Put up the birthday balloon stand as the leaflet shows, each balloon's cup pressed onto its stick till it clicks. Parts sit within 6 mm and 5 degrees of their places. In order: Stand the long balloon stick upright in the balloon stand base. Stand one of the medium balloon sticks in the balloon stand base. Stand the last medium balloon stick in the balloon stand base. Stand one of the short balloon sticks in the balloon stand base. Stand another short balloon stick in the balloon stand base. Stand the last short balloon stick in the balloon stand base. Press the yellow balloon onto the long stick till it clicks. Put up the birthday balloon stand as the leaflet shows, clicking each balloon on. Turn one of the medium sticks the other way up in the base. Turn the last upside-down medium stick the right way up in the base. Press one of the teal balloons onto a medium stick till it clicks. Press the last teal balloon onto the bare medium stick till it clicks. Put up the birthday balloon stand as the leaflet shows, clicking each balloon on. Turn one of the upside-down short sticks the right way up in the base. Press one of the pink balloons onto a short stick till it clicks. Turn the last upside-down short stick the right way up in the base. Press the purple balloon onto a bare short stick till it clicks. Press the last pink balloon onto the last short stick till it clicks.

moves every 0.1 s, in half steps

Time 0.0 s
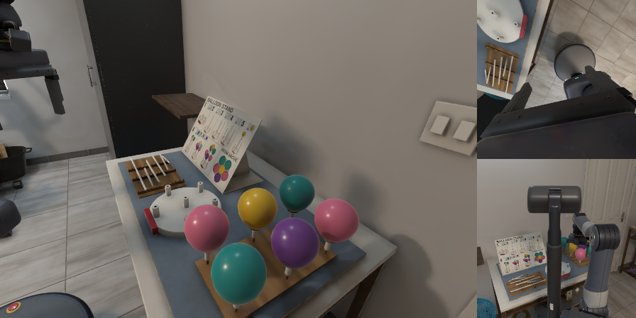C526 R396538364501600500472500404110e313469348

R500500498
R500494498
R500480498e500482500
R498464498e500464500
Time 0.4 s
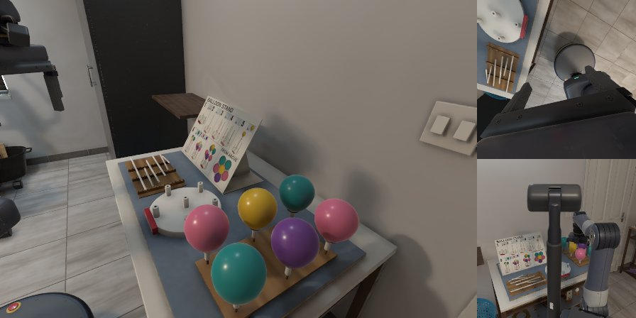C526 R396535364501600500472500404110e313468348

R498456498e500456500
R500460500e500458500
R500468500e502464500
hold
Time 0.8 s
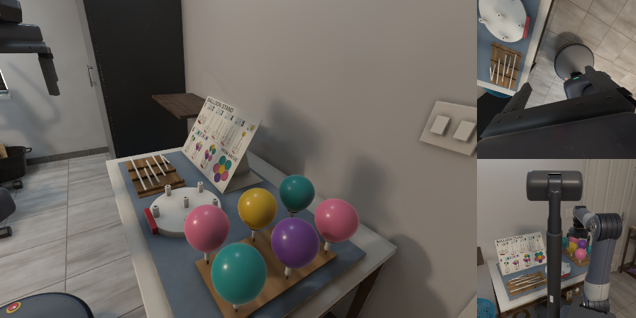C526 R396527364501600500472500404110e313459348

hold
hold
hold
hold
hold
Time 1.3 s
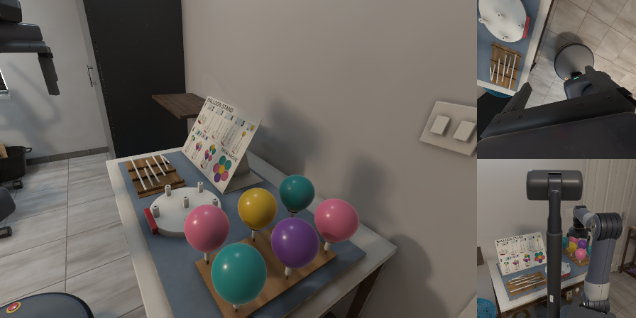C526 R396527364501600500472500404110e313459348

B503498506
B507495515
B513492526
B518490537
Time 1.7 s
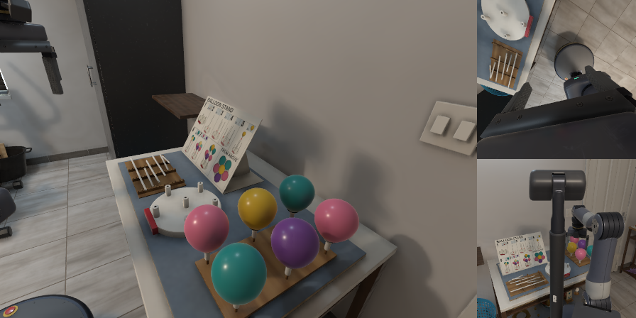C526 R398527366501600500477500403110e315459346

B523487547
B527485555
B531482563
B534481570
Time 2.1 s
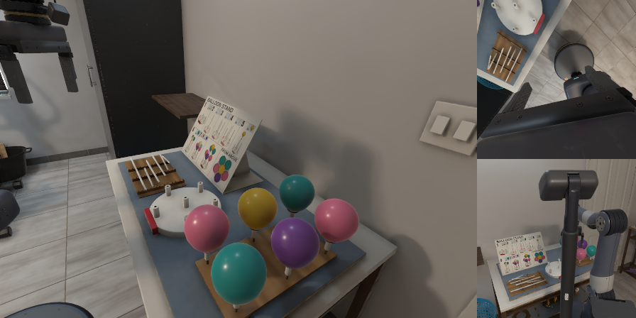C526 R404527374501600500494500400110e325459340

B536480574
B539479579
B539479579
B540479580
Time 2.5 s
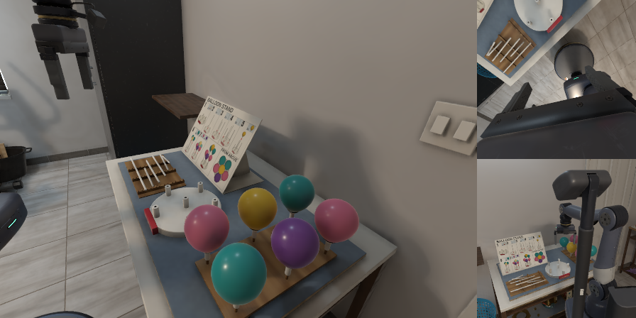C526 R410527386501600500518500402110e341459334

B538479578
B537480575
B535481571
B531483564
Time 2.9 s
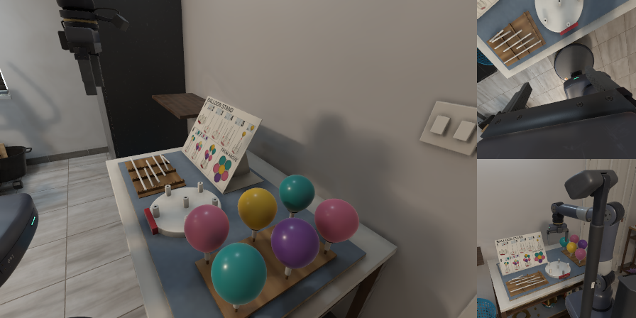C526 R413527398500600500539500408110e357459332

B528484559
B524486550
B520488541
B514491529
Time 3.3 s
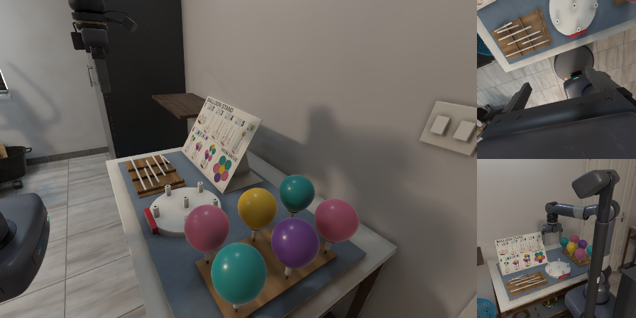C526 R413527406500600500551500414110e368459333

B509495519
hold
hold
hold
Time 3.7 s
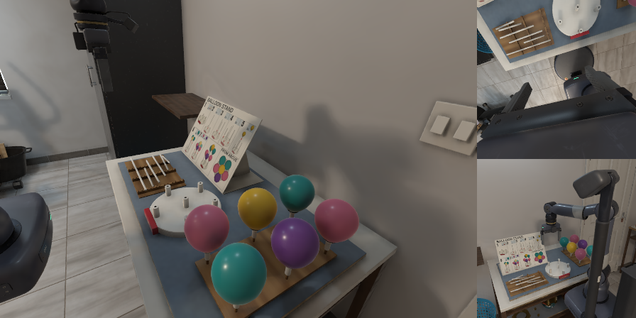C526 R413527407500600500553500415110e370459334

hold
hold
R507514503501510506500
R511532506503522514500
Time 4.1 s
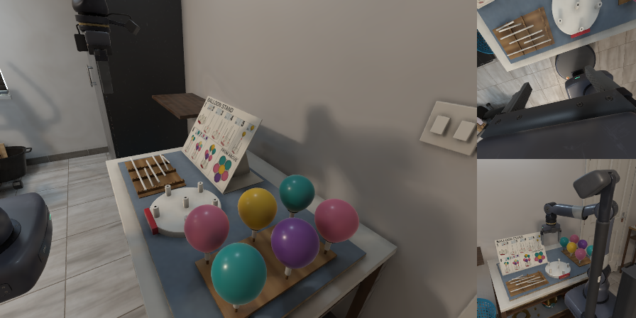C526 R413528407499600501551501414110e371459335

R519550513504534520500
R521560516507542525500
R526572519508550529500
R531578523508554533500
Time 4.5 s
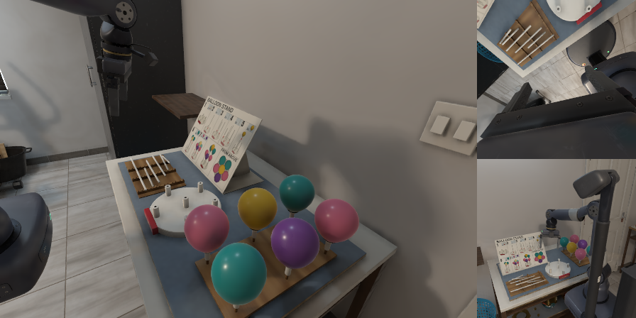C526 R418543412479597510517513402110e378460342

R533582524509558535500
R533580524508558533500
R533580524508558533500
R533578526508558533500
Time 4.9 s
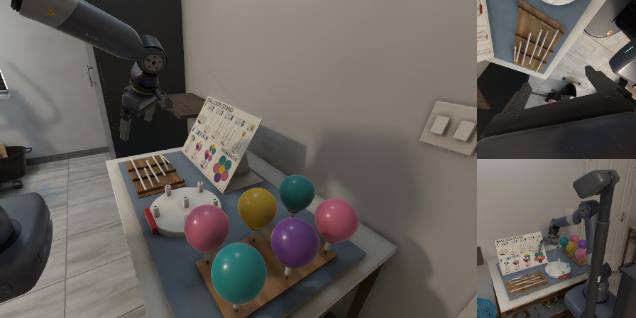C526 R426561417463589528470517406110e391464352

R533578526506558533500
R535576526506558533500
R533572522506554529500
R532566520505550526500
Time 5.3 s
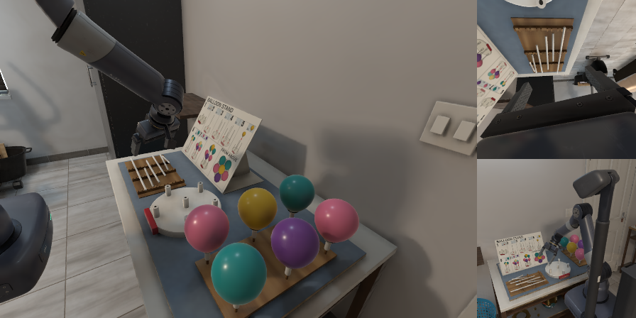C526 R433577423459577548432508427110e407471359

R526552517504540522500
R521542512503532518500
R516530507502524512500
R509518504501516508500
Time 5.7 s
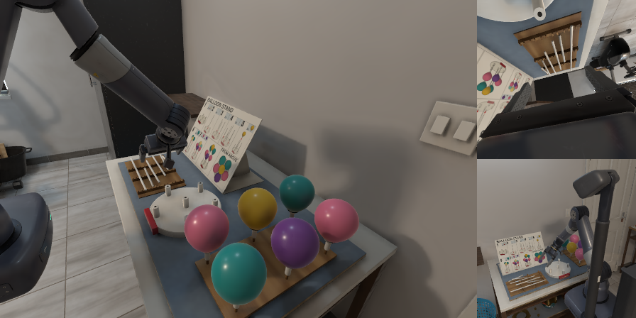C526 R438586426461571558417500445110e415477362

R504508501
R500502500500502500500
hold
hold
hold
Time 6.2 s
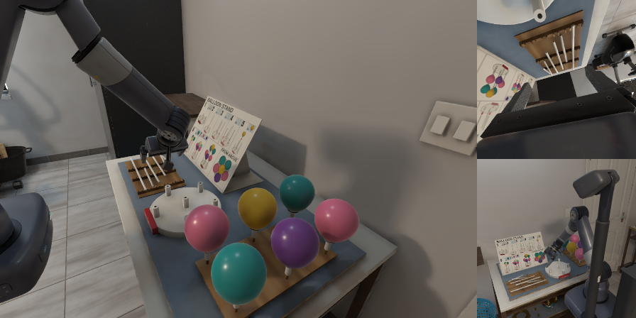C526 R438587426462571559416500446110e416478363

hold
hold
R497496496
hold
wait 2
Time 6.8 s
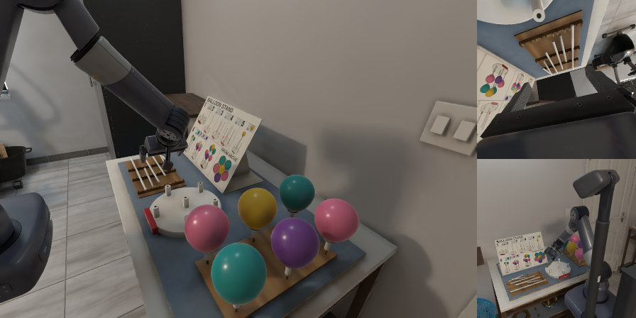C526 R438586426462571559416500446110e416478362

R485504509502500500460
R470510522502500500460
R452516536500500500460
R441520544500500500460
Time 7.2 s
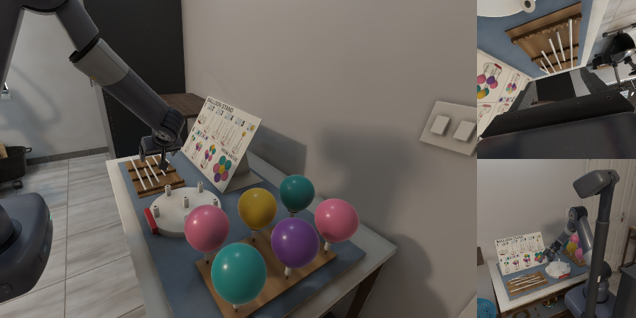C526 R433588429462571560416500446092e414478366

R429526554500500500460
R420528560500500502460
R414530563500500502460
R417530558500500500466
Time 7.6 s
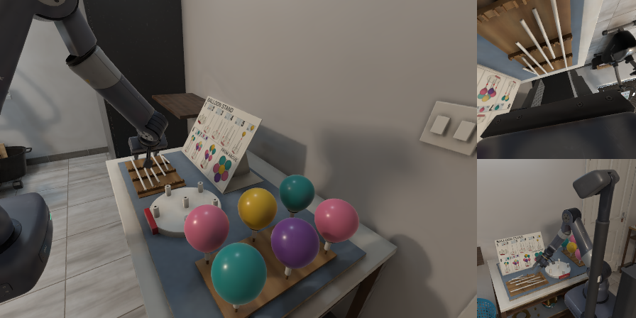C526 R416595444462571560416499446051e409481376

R425528555
R438526546
R452526538502502500500
R463526529
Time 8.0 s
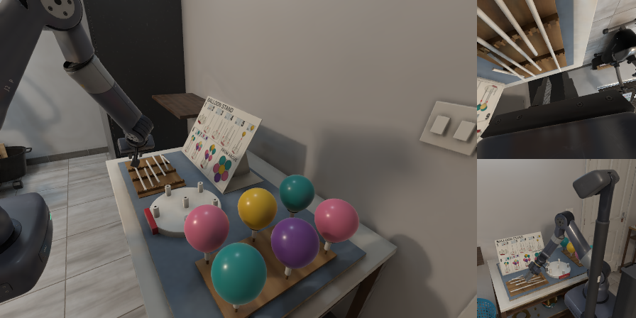C526 R401601454462571560415499447026e403485386

R477522521
R490516512
R497508505
hold
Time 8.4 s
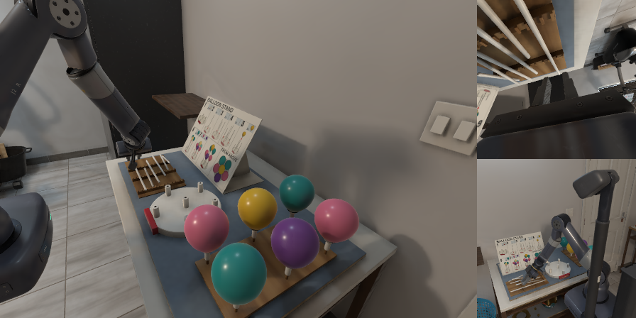C526 R398605458462571560415500447026e402488390

hold
hold
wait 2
R493510507500500500493
R487522517
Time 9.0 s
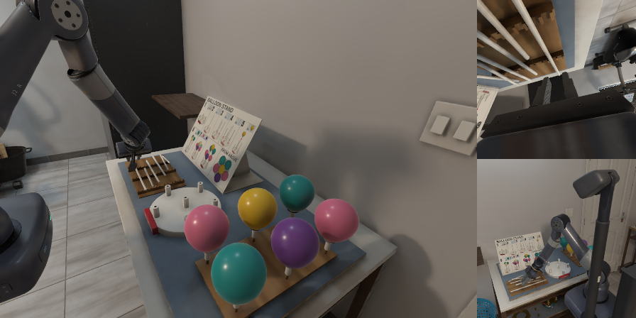C526 R397607459462571560415500447021e402489391

R483532526
R483534530
R483534526
R484528521
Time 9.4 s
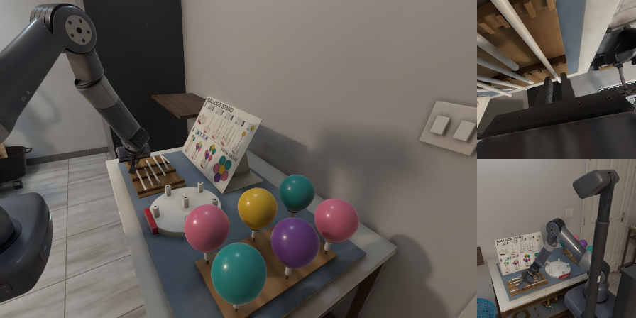C526 R393615465462571560415500447019e401495398

R489520516
R492514512
hold
hold
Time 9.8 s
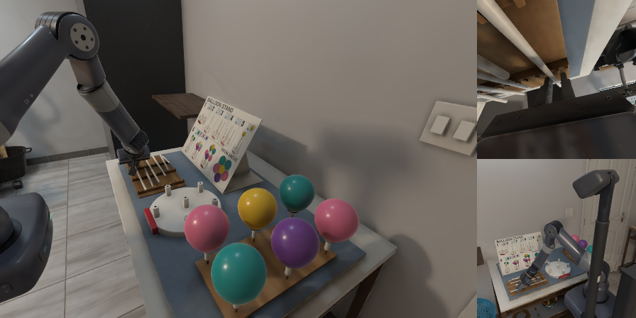C526 R392617468462571560415500447019e400499401

R500498498
R500498498500500498481
hold
hold
hold
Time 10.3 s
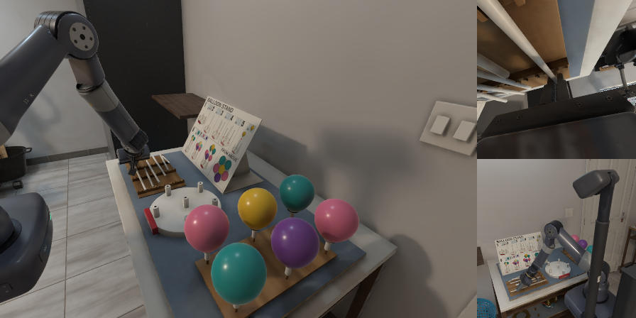C526 R392617468463571560415500447006e400498401

hold
hold
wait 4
R500480498
R503462495
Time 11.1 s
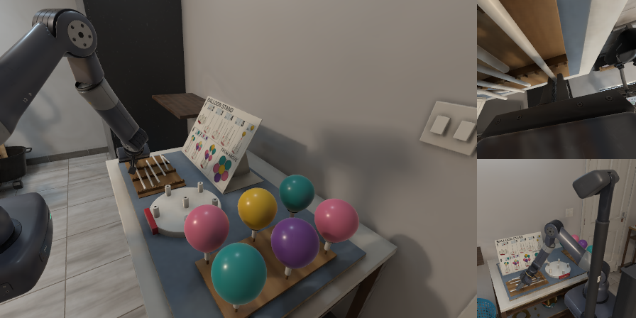C526 R392615468463571560415500447006e399497400

R510450488495498497500
R518450478491498496500
R535454461484496489500
R554462443475494484500
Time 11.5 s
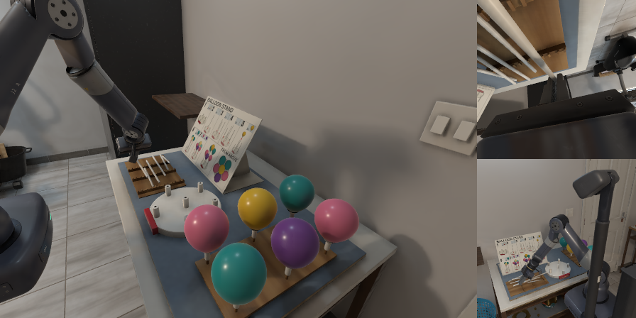C526 R398605462466578552417500445006e398488392

R572466427466492480500
R587470414456492474500
R596474404451492469500
R599474402449494465500
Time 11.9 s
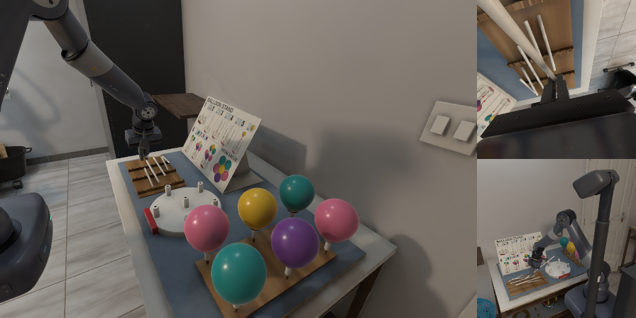C526 R414599447478593528419498441006e399480382

R601474399446496461500
R599472402445496459500
R596470404445498459500
R594470407445500458500
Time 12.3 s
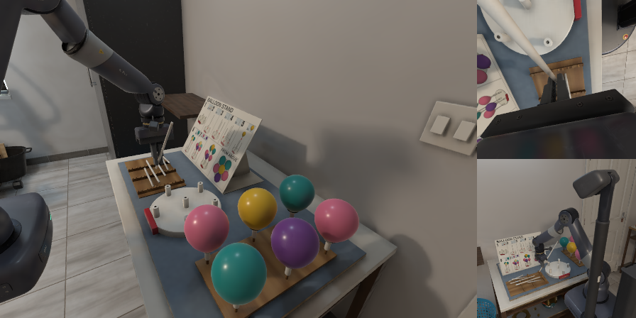C526 R437593424509598485420498440006e399478379

R592472407447498457500
R587474410449498459500
R576478418454500464500
R564486431459500469500
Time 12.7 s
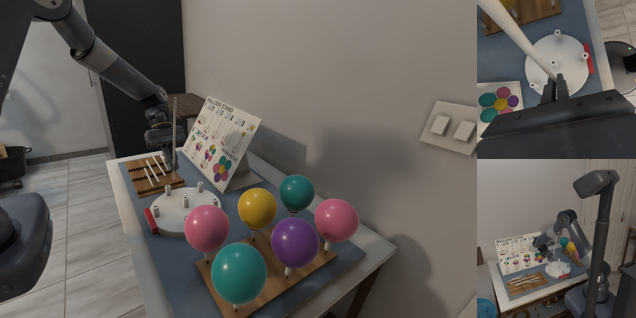C526 R455588406534581453420499441006e401480382

R552500441469500477500
R538512454481500483500
R524518465490500492500
R512518479
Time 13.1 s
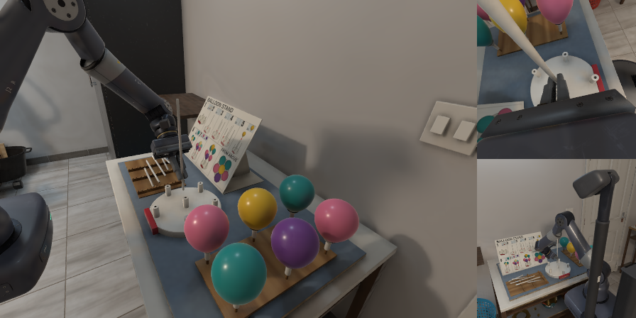C526 R462590397542571443420500441006e405485384

R504510489498500500500
hold
R500500498
hold
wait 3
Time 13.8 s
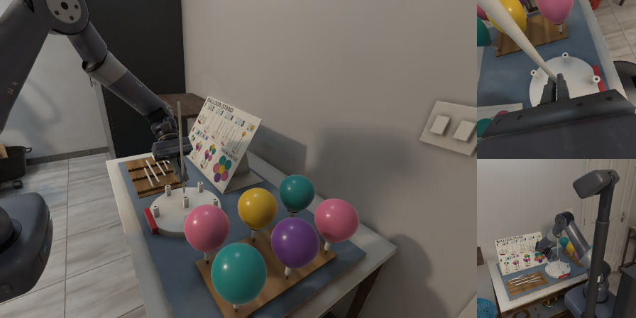C526 R463591397542570443420499441006e406486385

R500502498
R502506498502500500500
R502508498
R503510495502500500500
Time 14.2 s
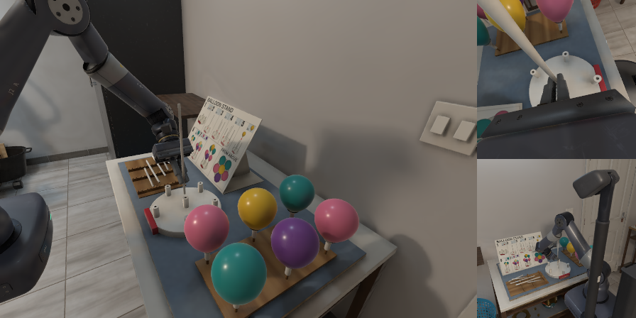C526 R463593397542571443420500441006e407486385

R503510495
R501510496502500500500
R502508498
R501506496
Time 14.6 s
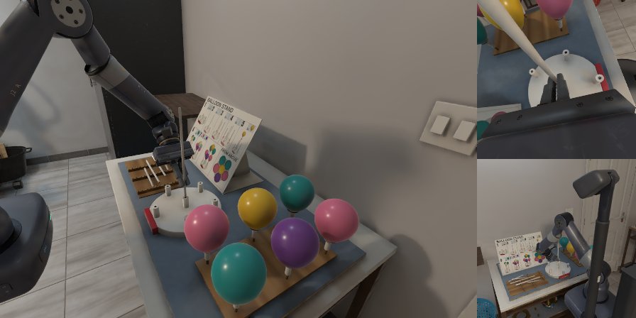C526 R464595396542571444419501441006e408487386

R501504496
R501502494
R501502494
R501502494
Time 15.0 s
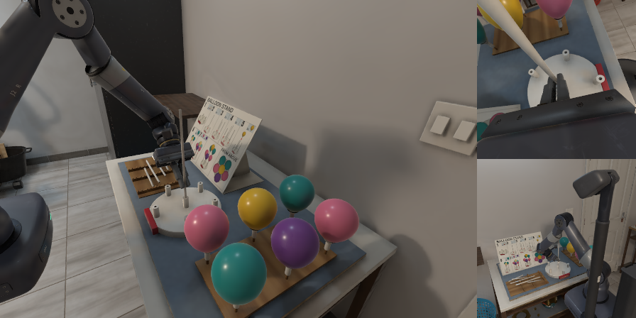C526 R464596396542572444420501441006e408487386

R501504496
R500506498
R500510498
R500510498
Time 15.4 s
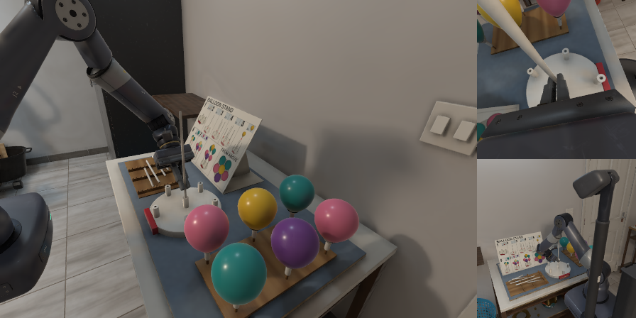C526 R464598396542571444420501441006e409488386

R500510498
R500510498
R500510498
R499510496
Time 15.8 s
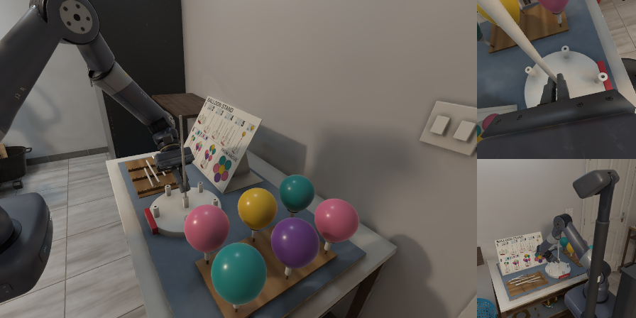C526 R464600396542571444419501441006e409490388

R499510496
R500510498
R500510498
R500512498
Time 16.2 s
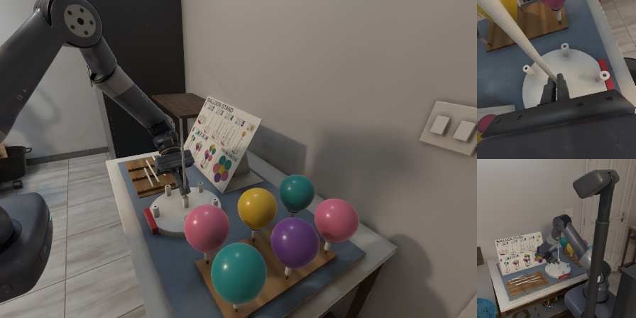C526 R464603396542571444419501441006e410491389

R499512496
R501508496
hold
hold
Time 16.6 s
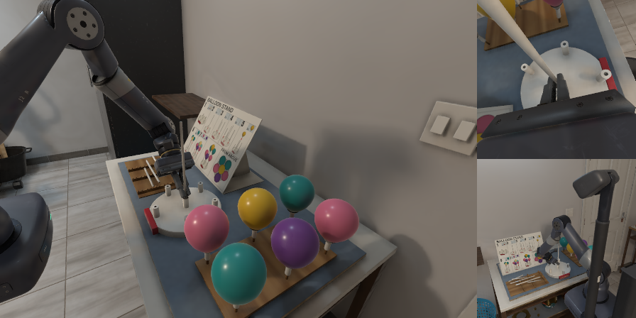C526 R464604396542571444420501441006e411493389

R500500498500500500520
hold
hold
hold
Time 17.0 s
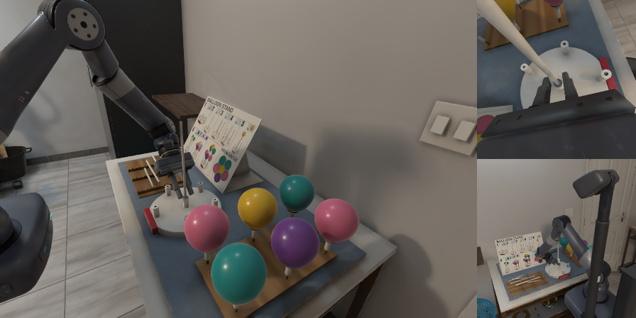C526 R464604396542571444420500441026e411493389

hold
R493486507
R483472519
R471460538507500505500
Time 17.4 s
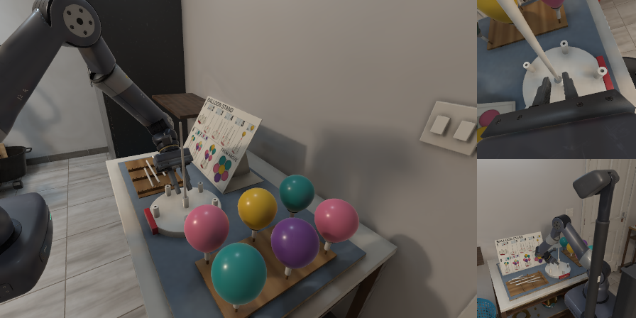C526 R462601399542572444420501441026e409491389

R461458552512500510500
R455470565524502520500
R451490574537502532500
R450502579546502538500
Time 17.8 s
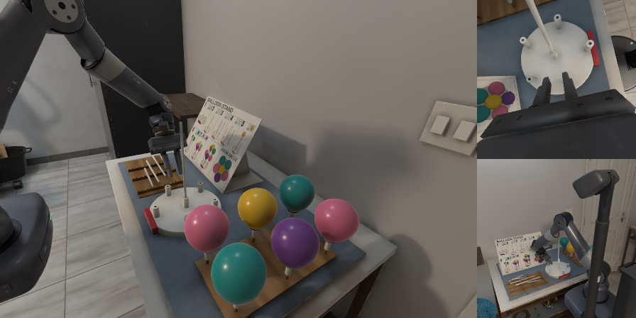C526 R452596414527588461419499441026e403485387

R447508583551502541500
R445512584553502543500
R446514581555502541500
R448512581557504540500
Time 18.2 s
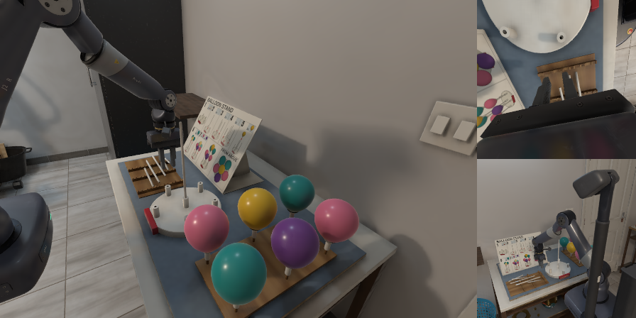C526 R440598432499600497419497441026e404483383

R447510583556504538500
R445510588556506538500
R443510588556506536500
R449508583553508533500
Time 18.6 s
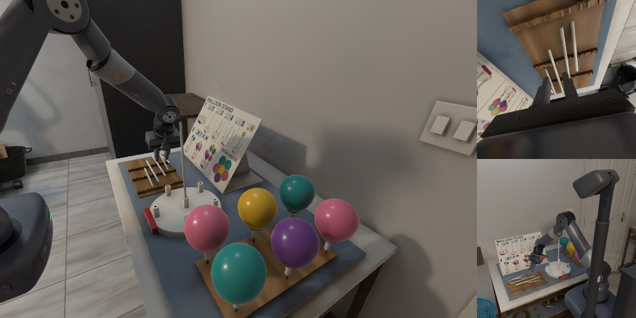C526 R428600451473589536418498443026e408485383

R455508572548508529500
R461512562539506523500
R469518551530506517500
R478520535518504511500
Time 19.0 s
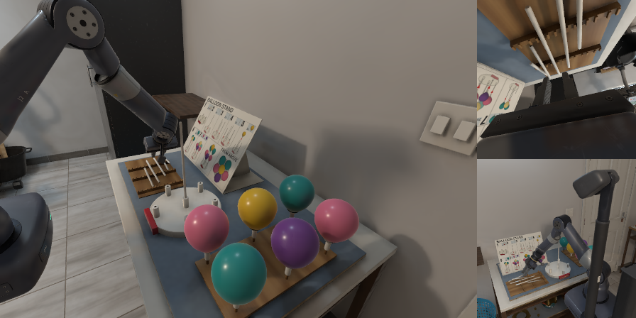C526 R420604464463572558415500447026e411492388

R487520519509502504500
R493512507
hold
hold
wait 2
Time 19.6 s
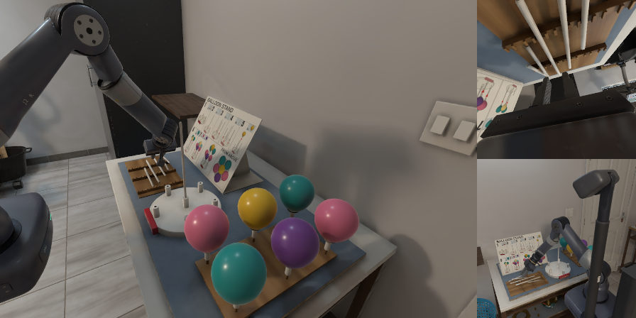C526 R419606466463571560415500447026e412495391

R493508507500500500493
R487520517
R480532524500500502500
R481534528
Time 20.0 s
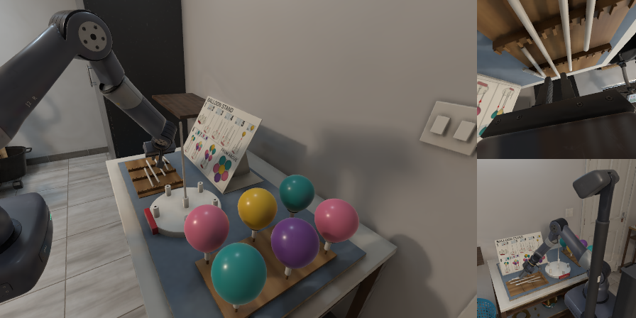C526 R417610470462571560415499447019e412499394

R481532528
R486526521
R488520514
R492514510
